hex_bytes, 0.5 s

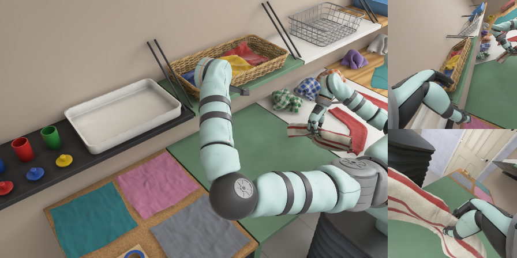R 453 911 1028, 12 98 -17, -83 0 -56, 0, tips 11 27 105, 22 39 105, 2 40 106. L 51 568 801, 1 98 17, -8 17 -98, 70, tips 12 2 104, 18 -80 105, 3 -81 105. Base. Camera 1028, -3 65 76, 100 4 0

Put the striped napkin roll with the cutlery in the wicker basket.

8088167C67FE80A81FFFF800800800800800800800800800800800800800800800226800800800800800800800800800800800800
